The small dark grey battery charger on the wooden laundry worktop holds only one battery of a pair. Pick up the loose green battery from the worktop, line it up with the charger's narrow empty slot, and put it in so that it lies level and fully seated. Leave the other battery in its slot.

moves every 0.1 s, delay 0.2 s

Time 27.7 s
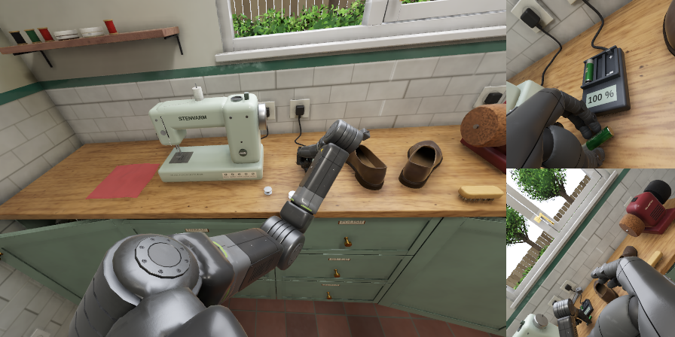C538 R595538268431505572572506569096t515488623i521606624m504606625r487607622l472604602e602595166 L542615388494600502538504408016t514469625i524438625m507439625r490460566l479461560e506609318

Lt501499500i500501500m500503500
Lt501495498i499502499m499502499l500500499
Lt502490497i499503498m499503498r500499498l501500498
L499499500t502487496i499505498m499504497r500500497l501500497
L498494500
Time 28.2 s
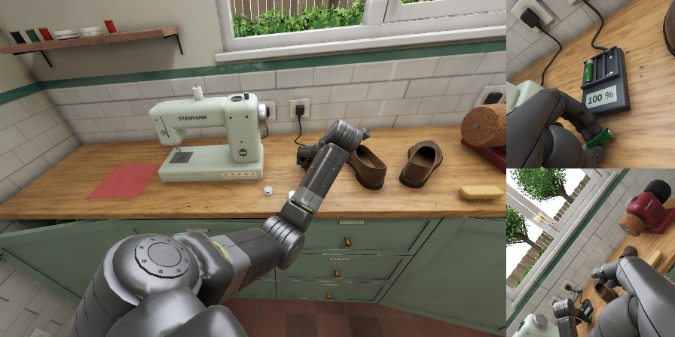C538 R595538268431505572572506569096t515488623i521606624m504606625r487607622l472604602e602595166 L542615388494600502538504408011t514467624i524441625m506442625r490460565l479461559e506609318

L499488502501504500500r500500497l501500497
L500483504503510499500m500505498r500500497
L502481509504516498500l501500498
L503482514505518498500r500500497l500500498
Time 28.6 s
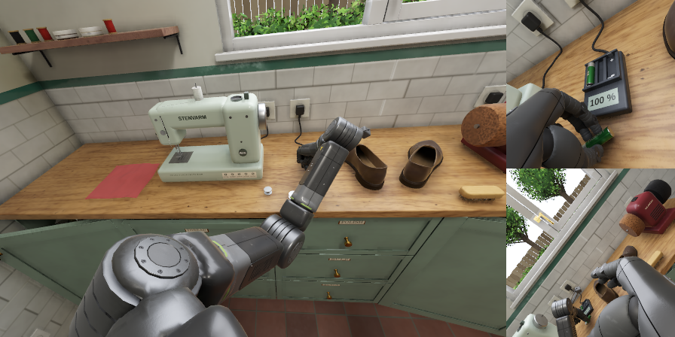C538 R595537268431505572572506569096t515488623i521606624m504606625r487607622l472604602e602595165 L542612389494600503533505406010t514466624i524441625m506442625r490460561l479461556e506609319

L506483520505519498500
L509484523505520499500t501490497r500499497l500500498
L511485525505520499500
L514486525505520498500
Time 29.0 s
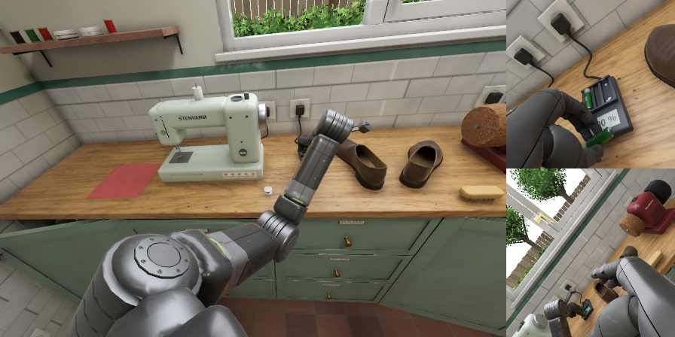C538 R595537268431505572572506569096t515488623i521606624m504606625r487607622l472604602e602595165 L545606396498599510508510401010t514466624i524441625m506442625r491460559l479461553e503607323

L515488523505520498500r499499499l500499499
L516488522505520498500
L515490518505520498500
L515490514505520497500r500499499l500499499
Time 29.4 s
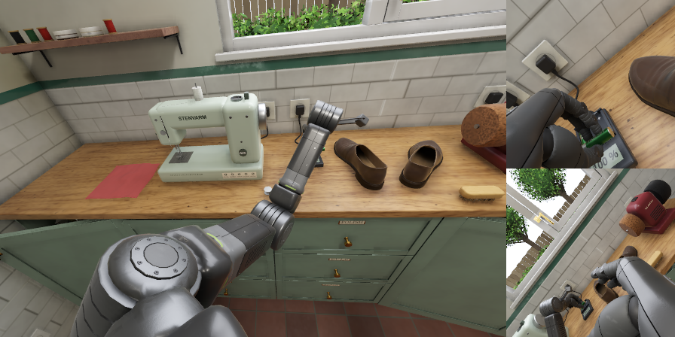C538 R595538268431505572572506569096t515488623i521606624m504606625r487607622l472604602e602595165 L551601406503599516481517403010t514466624i524441625m506442625r490459557l479460552e501603328

L514492511506520498500
L514492509506520498500
L510493506504520500500
L506494503501520504500
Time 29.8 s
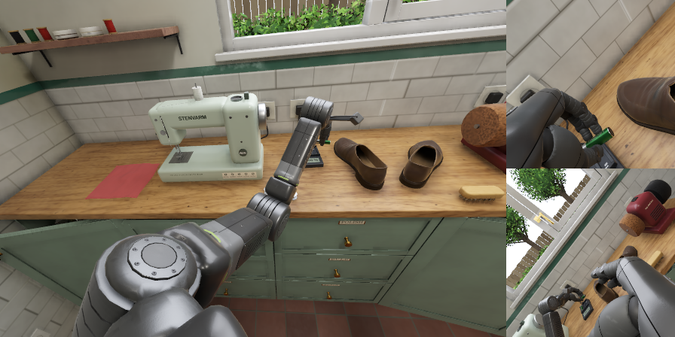C538 R595537268431505572572506569096t515488623i521606624m504606625r487607622l472604602e602595165 L558598411511597521456524414010t514466624i524441625m506442625r490458556l478459551e499600331

L501495500499519507500
L499495499499518508500
L498496498499518508500
L497496498499519508500
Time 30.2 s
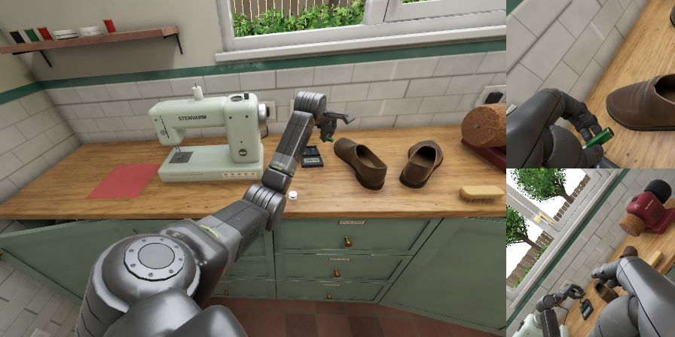C538 R595537268431505572572506569096t515488623i521606624m504606625r487607622l472604602e602595165 L559596412509598519433519428010t514466624i524441625m506442625r490458556l478459551e498595335

L496497498499519508500
L495498499499519508500
L495499499499519509500
L494499500499519509500
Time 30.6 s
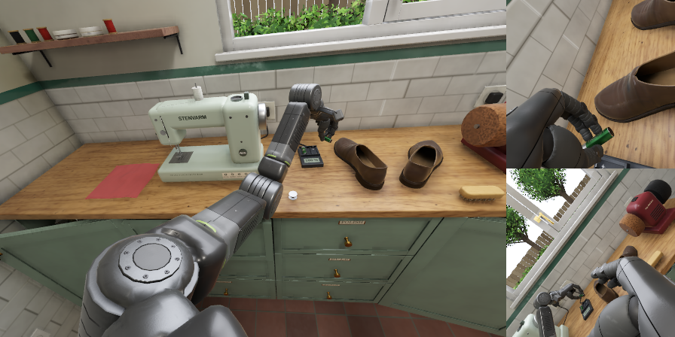C538 R595537268431505572572506569096t515488623i521606624m504606625r487607622l472604602e602595165 L558596411502599516415510448010t514466624i524441625m506442625r490458556l478459551e497589339

L493499500499518508500
L492500500499518508500
L491501501499518508500t500490497r500499499l500499500
L491501501499519508500
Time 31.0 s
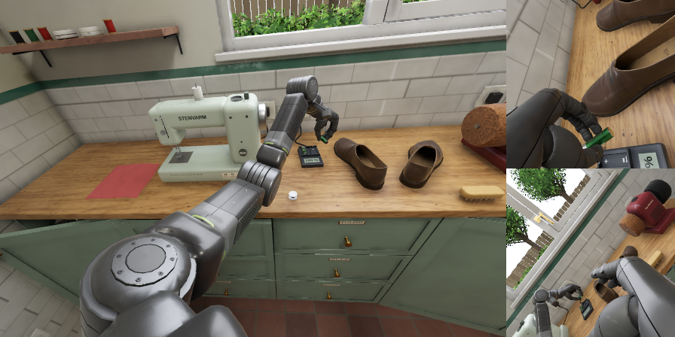C538 R595537268431505572572506569096t515488623i521606624m504606625r487607622l472604602e602595165 L555596412494599515404498472010t514466624i524441625m506442625r490458556l478459551e496581343

L493500501499515507500
L496499500
L498499499500502501500
hold
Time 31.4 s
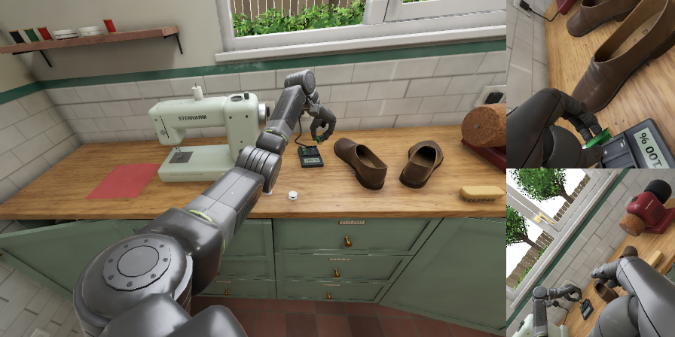C538 R595537268431505572572506569096t515488623i521606624m504606625r487607622l472604602e602595165 L552597412488598515401489491010t514466624i524441625m506441625r490457556l478458551e497573345

L499498499
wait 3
L500498498
hold
hold
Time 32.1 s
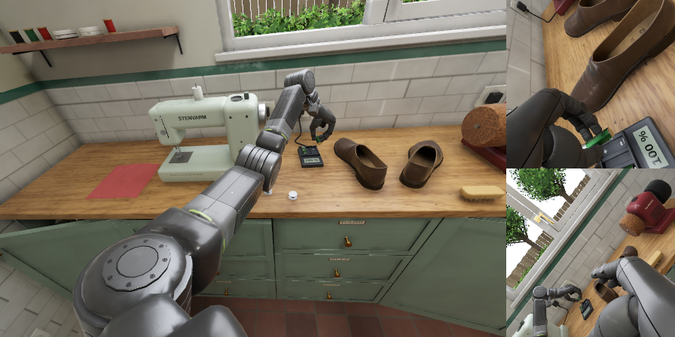C538 R595537268431505572572506569096t515488623i521606624m504606625r487607622l472604602e602595165 L552597412488598516401490491010t514466624i524441625m506441625r490457556l478458551e497573345

hold
R499500499
R500503499 L499498499
R500507499e502504497 L499497499e501504502
R500510499e505508496 Le502508504
R500514500e506512497 Le503512505
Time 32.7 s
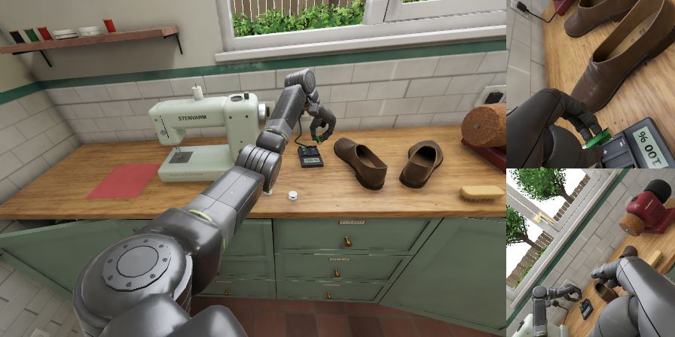C538 R595538268431505572572506569096t515488623i521606624m504606625r487607622l472604602e602595164 L552597412488598516401490491010t514466624i524441625m506441625r490457556l478458551e497574345

R500515500e506515499 L500496499e504512506
R500518499500500500500e506518499 Le505514506
R500520498e507520499 Le506516507
R500520499e508521499 L499496499e506516508
